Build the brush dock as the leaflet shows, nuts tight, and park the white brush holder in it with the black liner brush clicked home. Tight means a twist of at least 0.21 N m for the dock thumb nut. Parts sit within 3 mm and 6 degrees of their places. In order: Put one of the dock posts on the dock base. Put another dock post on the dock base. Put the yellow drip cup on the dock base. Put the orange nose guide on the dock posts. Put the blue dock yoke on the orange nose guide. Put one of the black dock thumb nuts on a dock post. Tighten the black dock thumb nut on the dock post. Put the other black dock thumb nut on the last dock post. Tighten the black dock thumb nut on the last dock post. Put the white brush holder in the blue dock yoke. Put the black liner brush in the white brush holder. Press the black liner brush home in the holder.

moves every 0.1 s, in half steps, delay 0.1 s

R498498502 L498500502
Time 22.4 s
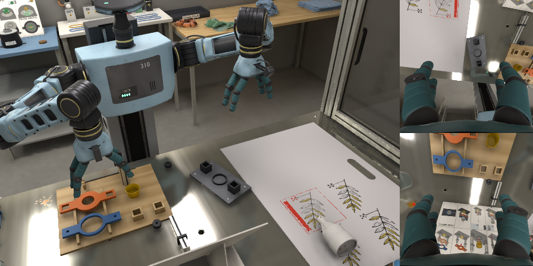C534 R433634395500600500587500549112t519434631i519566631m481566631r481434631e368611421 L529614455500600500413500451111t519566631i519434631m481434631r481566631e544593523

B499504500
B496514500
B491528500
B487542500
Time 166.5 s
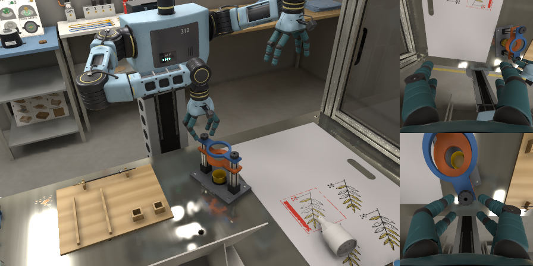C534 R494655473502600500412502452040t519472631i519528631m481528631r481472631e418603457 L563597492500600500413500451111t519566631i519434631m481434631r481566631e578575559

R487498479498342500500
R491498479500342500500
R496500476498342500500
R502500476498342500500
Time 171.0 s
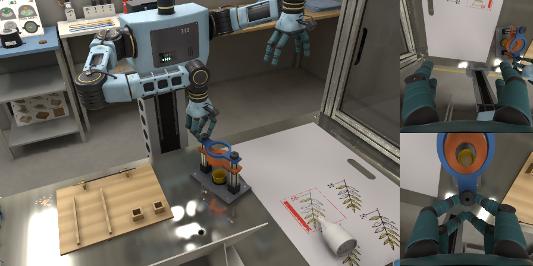C534 R494656473502600500412502453020t519484630i519520631m481504630r481495630e419604457 L563597492500600500413500451111t519566631i519434631m481434631r481566631e578575559

R524500502502652498500
R524500498502652498500
R521500491502650500500
R519500487502650500500
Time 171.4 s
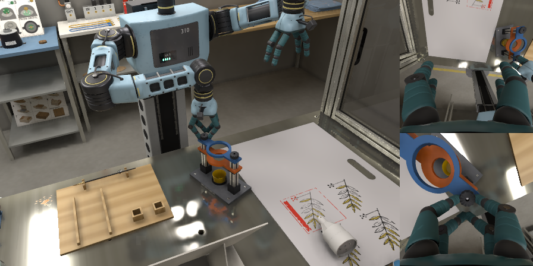C534 R498656473502600499406502534020t519484630i519520631m481504630r481495630e423606458 L563597492500600500413500451111t519566631i519434631m481434631r481566631e578575559

R515500483502652500500e518502503
R511500483500640500500
R507500484500620500500
R503500486500594500500
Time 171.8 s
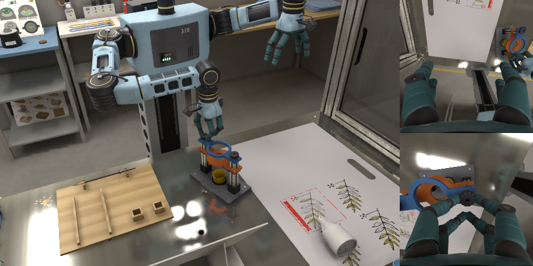C534 R501656471501600499460501592020t519484630i519520631m481504630r481495630e426606458 L563597492500600500413500451111t519566631i519434631m481434631r481566631e578575559

R499500488500574498500
R497500490500558498500
R497500492500546498500
R498500496500532500500
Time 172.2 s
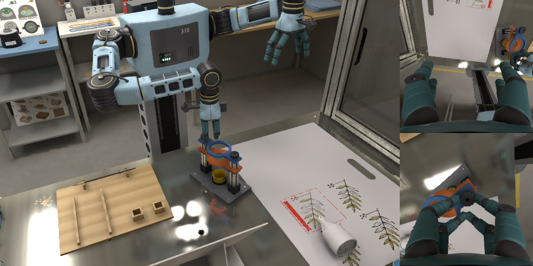C534 R501656469501600500500500600020t518484630i519520631m481504630r481495630e425607458 L563597492500600500413500451111t519566631i519434631m481434631r481566631e578575559

R498500498
hold
hold
hold
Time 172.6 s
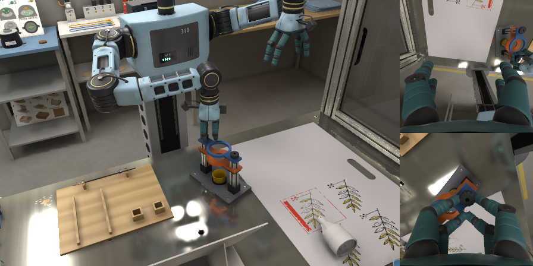C534 R501656468501600500510500599020t518484630i519520631m481504630r481495630e425607458 L563597492500600500413500451111t519566631i519434631m481434631r481566631e578575559

R498500498500520500500
R498500494500538500500
R495500492500550500500
R495500492500552500500
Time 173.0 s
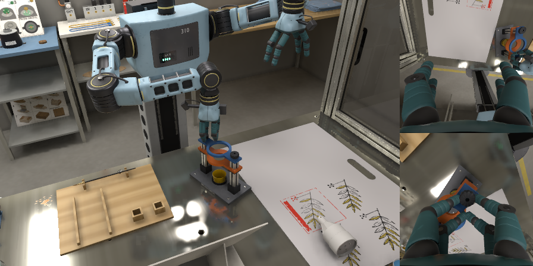C534 R501656468500600500521500598020t518484630i519520631m481504630r481495630e425607458 L563597492500600500413500451111t519566631i519434631m481434631r481566631e578575559

R495500492500548500500
R496500494498542500500
R496498494498538500500
R496500496498534498500
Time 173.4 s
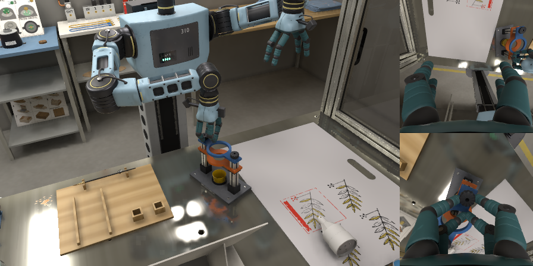C534 R501656466500600500547500588020t518484630i519520631m481504630r481495630e425608458 L563597492500600500413500451111t519566631i519434631m481434631r481566631e578575559

R496500496500528498500
R498500498500524500500
R498500498500516500500t501529484i499454466
hold
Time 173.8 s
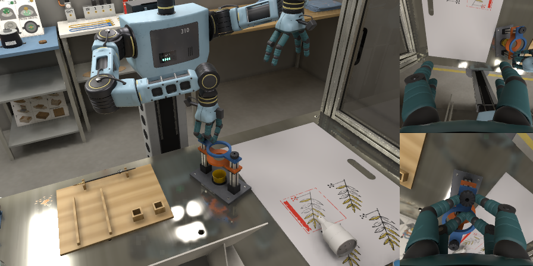C534 R500656466501600500557500582020t518484630i519520631m481504630r481495630e424608458 L563597492500600500413500451111t519566631i519434631m481434631r481566631e578575559

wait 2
Rt501523489i499462477m500467474r500533475
Rt500508497i500485495m500487493r500513493
Rt500499500i500501500m500501500r500499500
Rt500497500i500503500m500503500r500497500
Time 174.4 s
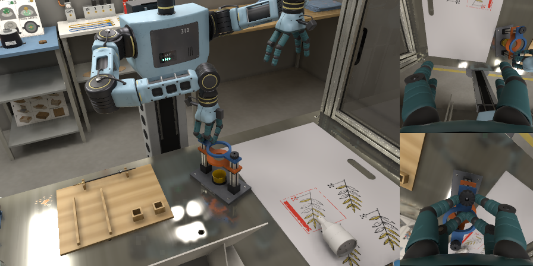C534 R500656466501600500559500581021t517483630i519520631m481505630r481494630e424608458 L563597492500600500413500451111t519566631i519434631m481434631r481566631e578575559

Rt500496500i500505500m500505500r500495500
Rt501486500i500512499m500520500r500481500
Rt501488501i500511500m500522501
Rt501495501i500505500m500523500r500483500
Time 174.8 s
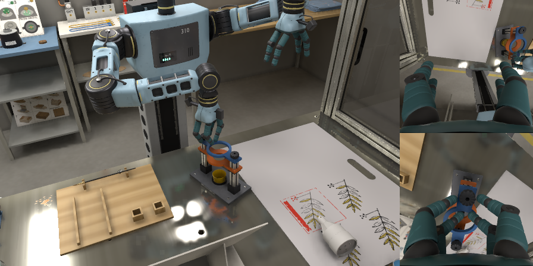C534 R500656465501600500560500580043t518471630i519530631m481519631r481480631e424608458 L563597492500600500413500451111t519566631i519434631m481434631r481566631e578575559

Ri500498500m500517499r500490500
Rm500505500r500496500
R498494502m500498500
R492470501
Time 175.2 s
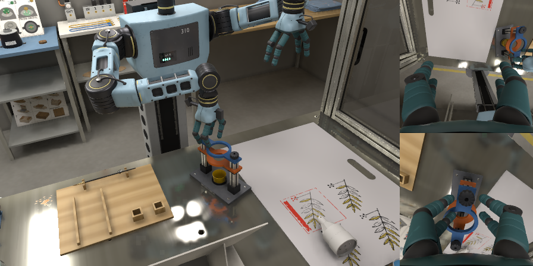C534 R500656465501600500560500580041t519472631i519529631m481532631r481472631e424608458 L563597492500600500413500451111t519566631i519434631m481434631r481566631e578575559

R480442499
R445426492
R409422486
R376432478
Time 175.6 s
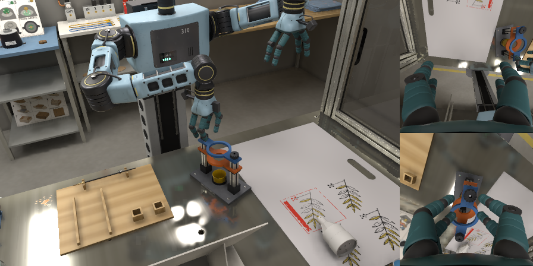C534 R496648465501600500560500580041t519472631i519529631m481529631r481472631e422605458 L564597492500600500413500451111t519566631i519434631m481434631r481566631e578575559

R358440473
R350450472
R348454472
R348458474
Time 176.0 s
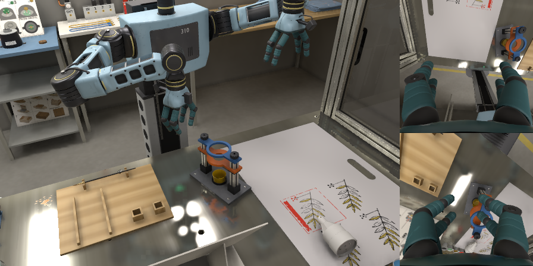C534 R472637460502600499560499580041t519472631i519529631m481529631r481472631e396601459 L563597492500600500413500451111t519566631i519434631m481434631r481566631e578575559

R348458474
R346458474
R346456474
R350458474500500504500
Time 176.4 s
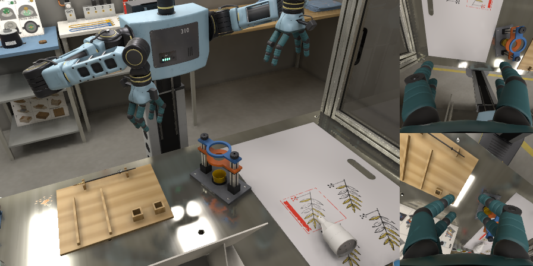C534 R448631455502600499560499580041t519472631i519529631m481529631r481472631e375597469 L563597492500600500413500451111t519566631i519434631m481434631r481566631e578575559

R356458476
R370464479
R385468482
R407474486
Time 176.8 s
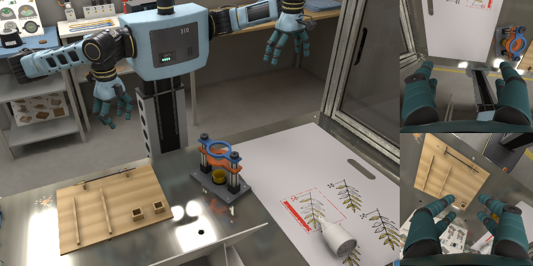C534 R428625452501600499560500580041t519472631i519529631m481529631r481472631e363594480 L563597492500600500413500451111t519566631i519434631m481434631r481566631e578575559

R427478491
R454486495
hold
hold
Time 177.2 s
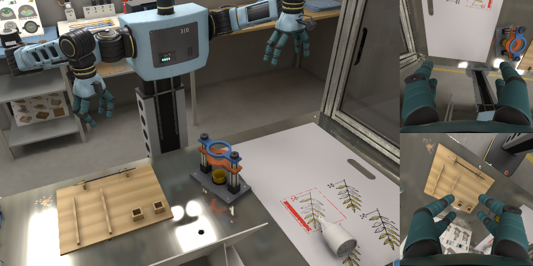C534 R417622450501600499560500580041t519472631i519529631m481529631r481472631e356593489 L563597491500600500413500451111t519566631i519434631m481434631r481566631e578575559

R498498502
hold
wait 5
B503499500
B510497500
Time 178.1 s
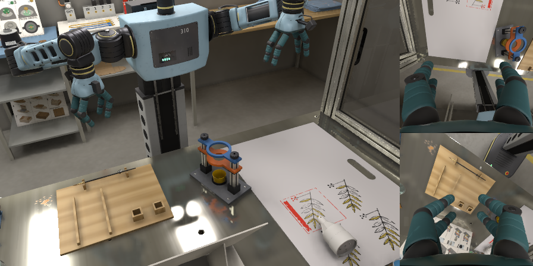C534 R417622449500600499560500580041t519472631i519529631m481529631r481472631e356592489 L563597491500600500413500451111t519566631i519434631m481434631r481566631e578575559

B521495501
B532492501
R504502494 B542490501
B549488500
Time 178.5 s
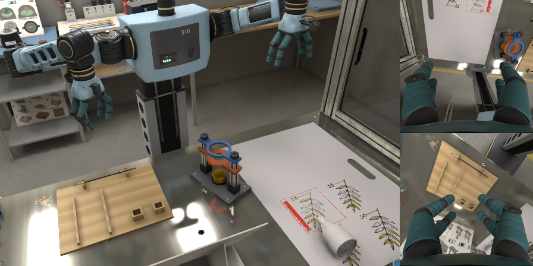C534 R419622441500600499560501580041t519472631i519529631m481529631r481472631e360592476 L566596483500600500413500450111t519566631i519434631m481434631r481566631e581575547

B553487501
B555486501
B553487501
B549488500
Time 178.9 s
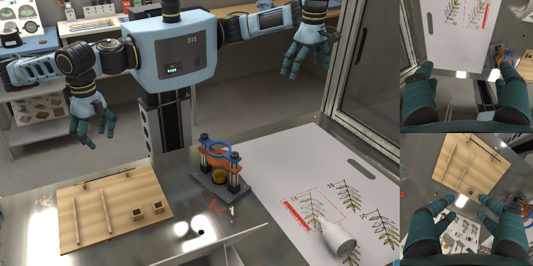C534 R426622420500600500560500580041t519472631i519529631m481529631r481472631e365592460 L572597463500600500413500450111t519566631i519434631m481434631r481566631e586575530

B543490501
B534492501
B523494500
B512497500
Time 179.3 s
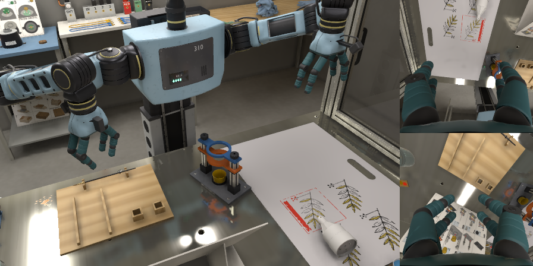C534 R431622402500600500559500580041t519472631i519529631m481529631r481472631e370592442 L577597445500600501413500450111t519566631i519434631m481434631r481566631e591575513

hold
hold
hold
hold
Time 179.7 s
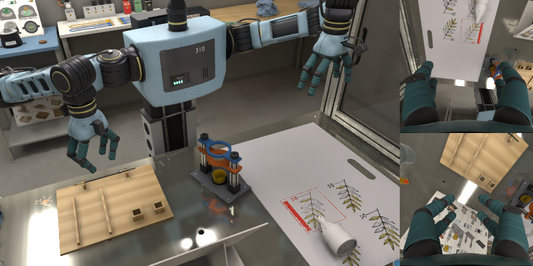C534 R431622400500600499559501580041t519472631i519529631m481529631r481472631e370592439 L577596443500600500413500450111t519566631i519434631m481434631r481566631e592575510

hold
hold
hold
hold
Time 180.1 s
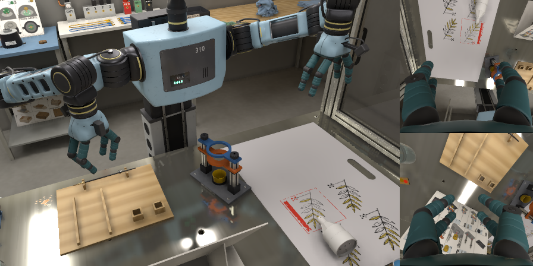C534 R432622399500600500559500580041t519472631i519529631m481529631r481472631e371592439 L578597442500600500413500450111t519566631i519434631m481434631r481566631e592575510

L505524484502482502500t500492500i500508500m500508500r500492500e493494486
L509548461506464506500t500488500i500512500m500512500r500488500e486492475
L516574439511440509500t500489500i500512500m500512500r500488500e481502457
L517582429513424513500t500492501i500513502m500513502r500487502e476512445
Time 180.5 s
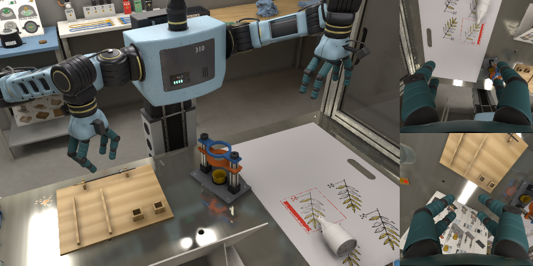C534 R432622400500600499559501580041t519472631i519529631m481529631r481472631e371592439 L578600440499600502417500444103t519559631i519440631m481440631r481560631e591575508

L517584429511414515500t500498500i500503500m500503500r500497500
L516582435511410515500t500489501i500515501m500515501r500484501
L516576441507408518500t500478500i500532498m500532498r500468498
L516572445505408518500t500496500i500506500m500506500r500494500
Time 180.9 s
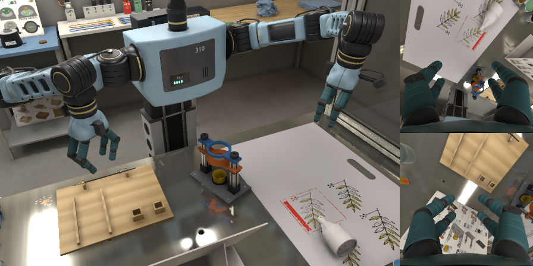C534 R432622400500600499559500580041t519472631i519529631m481529631r481472631e371592439 L581614428487599507454500411078t519548632i519454633m481454633r481546633e587579498

L516570447503408520500t500510498i500488498m500488498r500513498
L514568447501408520500t500515499
L515566449497406522500
L513564451493406520500
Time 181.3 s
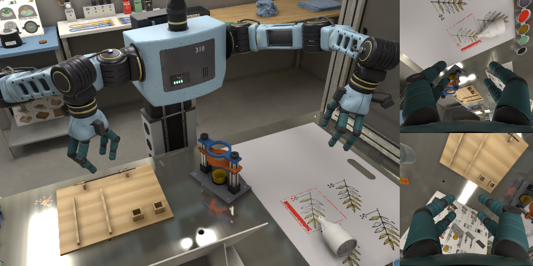C534 R432622400500600499559500580041t519472631i519529631m481529631r481472631e371592439 L583624420476597501496501400080t519550631i519453632m481453632r481547632e585583494

L513562453491406521500i500497500m500497500
L513562453489408519500r500501500
L513562453487408519500
L513564451485408517500
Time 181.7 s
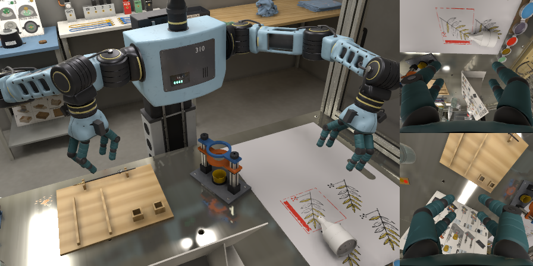C534 R432622400500600499559500580041t519472631i519529631m481529631r481472631e371592439 L585634411469594484546500411089t519553631i519447631m481447631r481553631e587589495

L511564451481406515500
L511566451481406513500
L509566449479406511500
L510568447477408510500
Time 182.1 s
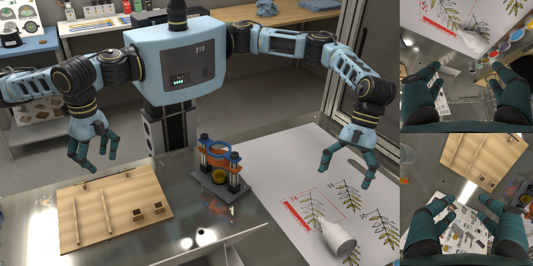C534 R432622400500600499559500580041t519472631i519529631m481529631r481472631e371592439 L587646401477589460587500450090t519553631i519447631m481447631r481553631e591596500

L508574441476408506500e493510488
Re504506494 L508578439476410504500e480510467
L508578435476416502500
L508576437478424499500
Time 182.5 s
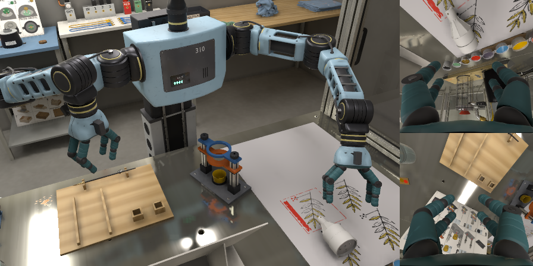C534 R432622400500600499559501580041t519472631i519529631m481529631r481472631e371593439 L589657392496584445600499493090t519553631i519447631m481447631r481553631e590597498

L506566443482440497500
L505552456486454497500
L502532472
L501516488494486498500
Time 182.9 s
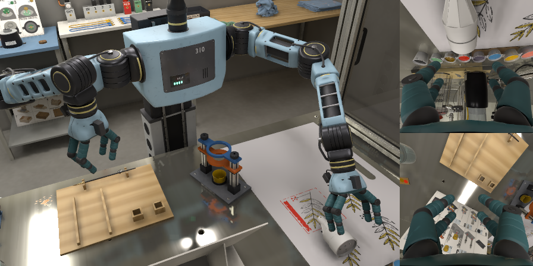C534 R432622400500600499559500580041t519472631i519529631m481529631r481472631e371593439 L591668383518578440596500529090t519553631i519447631m481447631r481553631e583601489

hold
L500500502
hold
hold
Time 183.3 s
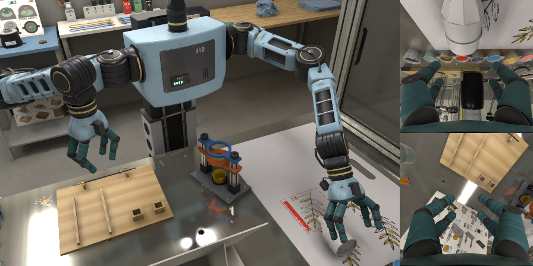C534 R432622400500600499559500580041t519472631i519529631m481529631r481472631e371593439 L591670381522576439594500535090t519553631i519447631m481447631r481553631e581603487

hold
hold
L500498504
L500498506
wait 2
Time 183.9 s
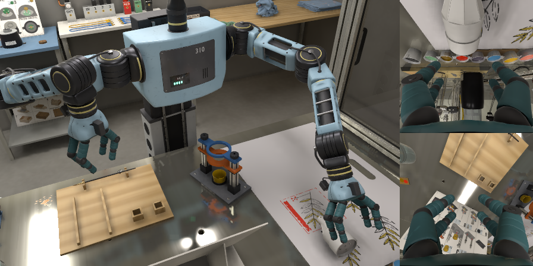C534 R432622400500600499559500580041t519472631i519529631m481529631r481472631e371593439 L591670381522576439594500534090t519553631i519447631m481447631r481553631e581603487

hold
L496522502
L492546503
L490568503500502500500
L492572503
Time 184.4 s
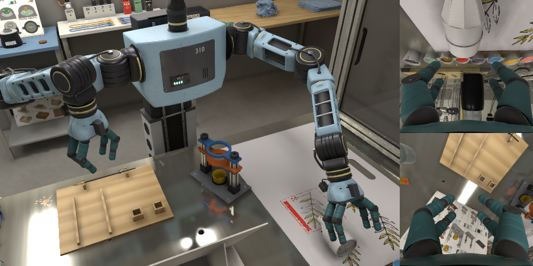C534 R432622400500600499559500580041t519472631i519529631m481529631r481472631e371593439 L590674381522576439594500534090t519553631i519447631m481447631r481553631e579606486

L494562502
L496548504500502500500
L500528504
L500512504
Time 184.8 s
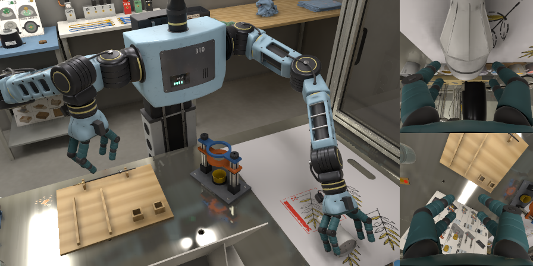C534 R432622400500600499559500580041t519472631i519529631m481529631r481472631e371593439 L589683381521577439594500534090t519553631i519447631m481447631r481553631e577610485

hold
hold
hold
Lt500489500i500512500m500511500r500488500
Lm500512500
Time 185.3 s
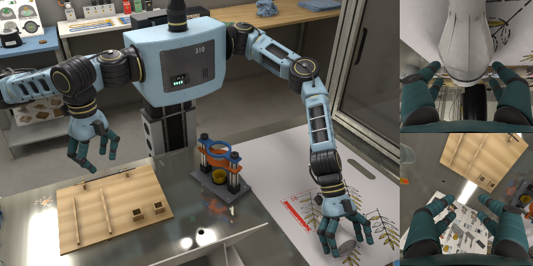C534 R432622400500600499559500580041t519472631i519529631m481529631r481472631e371593439 L589685381521577439594500533086t519551631i519448631m481448631r481551631e576611485

Lt500489500i500511500m500511500r500488500
Lt500489500i500511500m500511500r500488500
Lt500489500i500512500m500512500r500488500
Lt500499500i500503500m500503500r500497500
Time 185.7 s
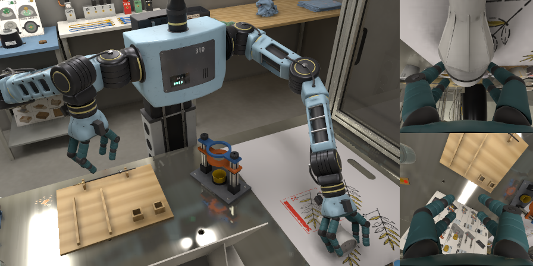C534 R432622400500600499559500580041t519472631i519529631m481529631r481472631e371593439 L589685381521577439594500533062t519538632i519460631m481463631r481536631e576611485

Lt500499500i500504500m500501500r500499500
hold
L500488504502500500500t500495499i500507499m500503499r500497499
L500468504508500501500
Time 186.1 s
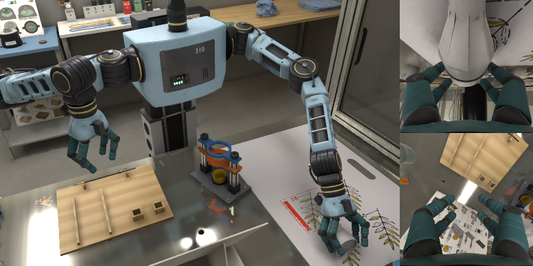C534 R432622400500600499559500580041t519472631i519529631m481529631r481472631e371593439 L589685381521577439594500533063t519539632i519460631m481464631r481535631e576611485

L499442510516500505500
L495416518529498510500
L487402539543500515500
L474398566557500520500
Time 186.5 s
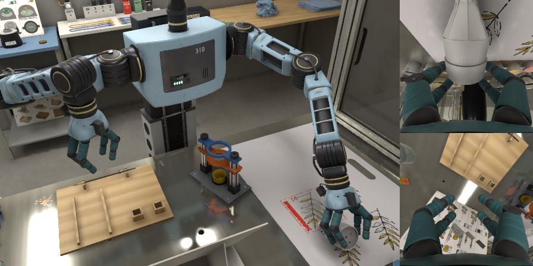C534 R432622400500600499559500580041t519472631i519529631m481529631r481472631e371593439 L589674383519584450594499534061t519538631i519460631m481467630r481533630e578605484

L464412595566502524500
L458436615568502526500
L456462623564500524500e511464507
L456482623555500520500
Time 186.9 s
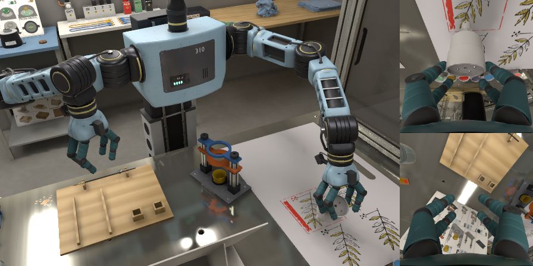C534 R432622400500600499559500580041t519472631i519529631m481529631r481472631e371593439 L583663399507598481594500533062t519538631i519460631m481467630r481532630e580597486

L453474609543500515500
L442446586
L423422571
L404412565
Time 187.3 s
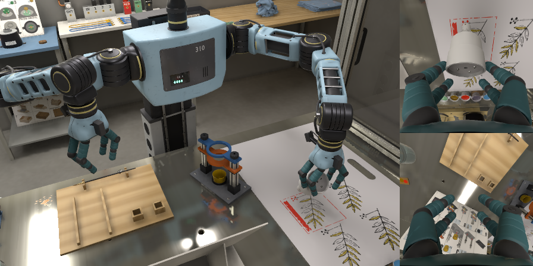C534 R432622400500600500559500580041t519472631i519529631m481529631r481472631e371592439 L576659413501600498594500533062t519538631i519460631m481467630r481532630e583593489

L388418570
L381424572
L377430574
L375432575e495456508
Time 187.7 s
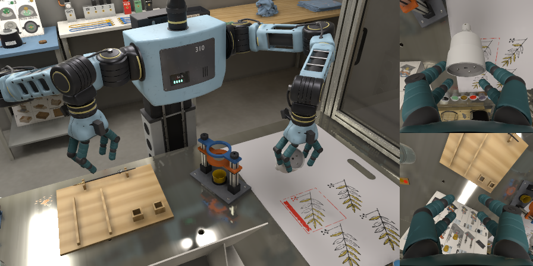C534 R432622400500600500559500580041t519472631i519529631m481529631r481472631e371592439 L556644425501600499594499533062t519538631i519460631m481467630r481532630e587584495

L373432575
L373432575
L373432575
L375434575
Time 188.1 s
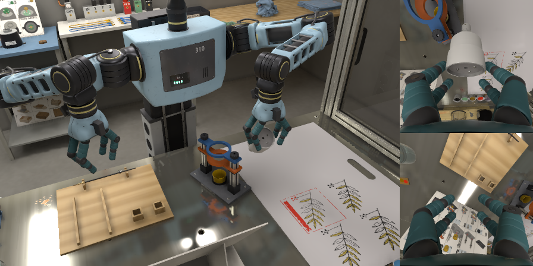C534 R432622400500600500559500580041t519472631i519529631m481529631r481472631e371592439 L536634436501600499594499533062t519538631i519460631m481467630r481532630e584577495

L379436572
L388440568
L400448561
L415456552e457450487
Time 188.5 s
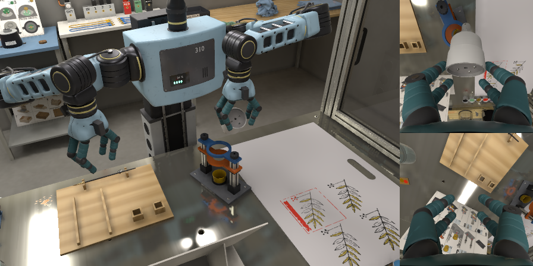C534 R432622400500600499559500580041t519472631i519529631m481529631r481472631e371592439 L519625445501600499594499533062t519538631i519460631m481467630r481532630e580571493

L437468540e460444497
L462480525e474456504
hold
hold
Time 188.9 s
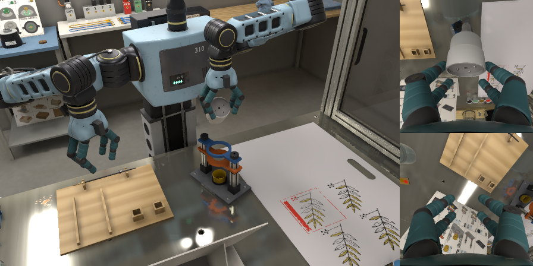C534 R432622400500600499559500580041t519472631i519529631m481529631r481472631e371593439 L509620451501600500594499533062t519538631i519460631m481467630r481532630e574563491

hold
hold
L497500508492526499500t500495500i500509500m500502500r500498500
L493502513482552497500t500492500i500514499m500507500r500493500
